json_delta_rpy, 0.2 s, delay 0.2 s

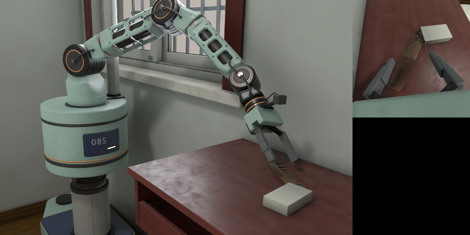R 856 158 49, 72 -16 -67, 0 -97 23, 80. Camera 1332 -500 350, -78 57 -26, 58 81 1

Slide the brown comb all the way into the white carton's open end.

{"arm": {"position": {"x": -4.5, "y": -1.4, "z": 2.2}, "rotation": {"roll": -4.3, "pitch": -0.9, "yaw": 6.9}}}
